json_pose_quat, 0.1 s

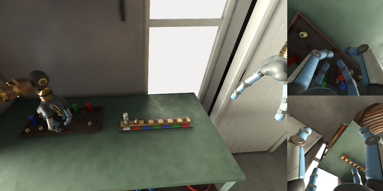R 628 -440 314, 0 0 -100, 0 100 0, 195, tips 0 -110 179, 109 0 179, 0 109 179, -109 0 179. L 599 522 77, 0 0 -100, -98 -19 0, 66, tips 0 44 179, 22 0 179, 0 -41 179, -22 0 179. Base. Camera 122 9 673, 79 8 -61, 10 -99 0
{"right": {"position": [0.628, -0.440, 0.314], "rotation": [0.001, 0.000, -1.000, 0.000], "gripper": 0.195, "thumb": [0.000, -0.110, 0.179], "index": [0.109, 0.000, 0.179], "middle": [0.000, 0.109, 0.179], "ring": [-0.109, 0.000, 0.179]}, "left": {"position": [0.599, 0.522, 0.077], "rotation": [0.001, 0.773, -0.635, 0.000], "gripper": 0.066, "thumb": [0.000, 0.044, 0.179], "index": [0.022, 0.000, 0.179], "middle": [0.000, -0.041, 0.179], "ring": [-0.022, 0.000, 0.179]}, "base": [0.000, 0.000, 0.000]}

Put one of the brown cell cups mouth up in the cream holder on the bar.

{"right": {"position": [0.627, -0.440, 0.314], "rotation": [0.000, 0.000, -1.000, 0.000]}, "left": {"position": [0.599, 0.523, 0.048], "rotation": [-0.001, 0.773, -0.635, 0.000], "gripper": 0.069, "middle": [0.000, -0.045, 0.179], "ring": [-0.023, 0.000, 0.179]}}
